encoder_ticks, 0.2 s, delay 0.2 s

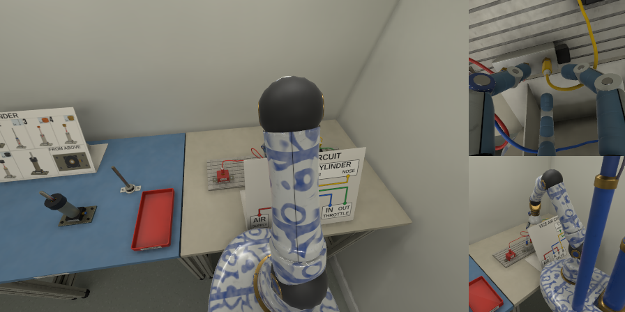R joints -13 27 -32 109 19 49 106, 485 -95 123, 1 -1 -100, -70 -72 0, 43, tips 0 -31 147, 25 14 147, -25 14 147. Torso joints 575. Base. Head -8 50. Camera 17 140 735, 64 -9 -77, -14 -99 0
1897,2360,1683,3285,2261,2600,3253,43,0,-31,147,25,14,147,-25,14,147,575,0,0,2048,1957,2616

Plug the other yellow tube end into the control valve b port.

1863,2280,1646,3215,2197,2740,3305,67,0,-41,147,35,21,147,-36,21,147,575,0,0,2048,1957,2615
